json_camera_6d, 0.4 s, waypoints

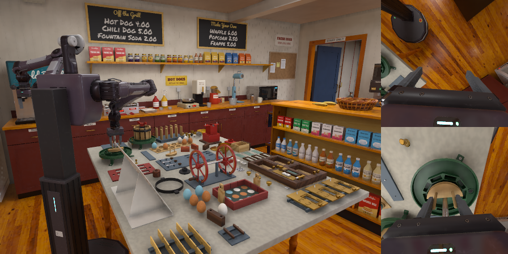R -545 119 1709, -8 92 38, -87 12 -48, 55. L -1152 -141 1660, 1 98 22, -96 -5 26, 110. Base. Camera 621, -1 -98 -22
{"right": {"position": [-0.545, 0.119, 1.709], "rotation": [0.490, 0.371, -0.789, -0.868, 0.122, -0.482], "gripper": 0.055}, "left": {"position": [-1.152, -0.141, 1.660], "rotation": [-0.268, 0.213, -0.940, -0.963, -0.048, 0.264], "gripper": 0.110}, "base": [0.000, 0.000, 0.000]}

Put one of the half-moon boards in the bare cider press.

{"right": {"position": [-0.546, 0.127, 1.710], "rotation": [0.490, 0.372, -0.788, -0.868, 0.122, -0.482], "gripper": 0.045}, "left": {"position": [-1.152, -0.141, 1.660], "rotation": [-0.268, 0.213, -0.940, -0.963, -0.049, 0.264], "gripper": 0.110}, "base": [0.000, 0.000, 0.000]}
